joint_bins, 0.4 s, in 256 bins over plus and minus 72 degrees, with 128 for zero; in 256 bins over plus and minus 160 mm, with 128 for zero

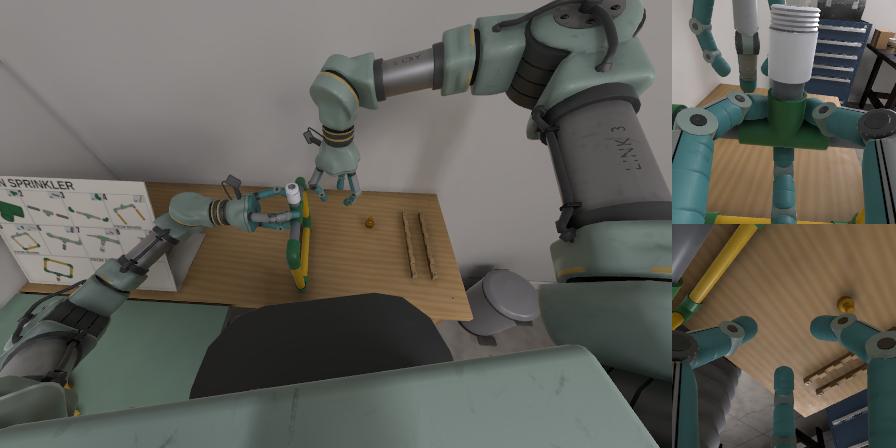R joints 111 19 -112 98 -98 87 -52, 490 -58 207, 1 1 -100, 17 -99 0, 48, tips 0 -32 147, 28 16 147, -27 16 147. L joints 38 42 -46 100 -61 63 -151, 449 46 202, -7 -100 -3, -83 3 56, 29, tips 0 23 146, 20 -7 146, -20 -12 145. Torso joints 376. Base. Head -7 53. Camera 100 -7 603, 60 -7 -80, -12 -99 0

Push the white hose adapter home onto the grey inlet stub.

117 137 120 123 122 118 110 85 128 128 128 128 128 128 128 128 128 128 128 128 128 128 128 128 26 128 128 128 128 128 128 128 128 128 128 128 128 128 128 128
